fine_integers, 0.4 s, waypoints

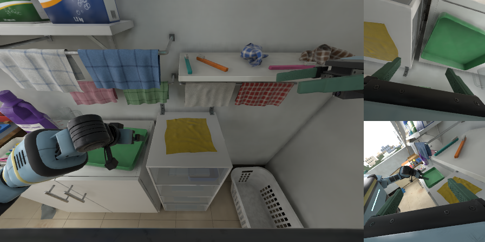R 400 -237 1283, 26 93 -28, 91 -33 -24, 110. L 463 220 1007, 57 0 -82, 1 100 0, 110. Base. Head 0 43. Camera 151 0 1398, 73 0 -68, 0 -100 0
39992,-23739,128321,-17361,-10002,-10694,11000,46327,22020,100703,67,25323,-28,11000,0,0,0,7,7518

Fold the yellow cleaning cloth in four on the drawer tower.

43239,-24196,121983,-16561,213,-7755,11000,46322,22041,100622,64,25336,-20,11000,-16,1,0,5,7514
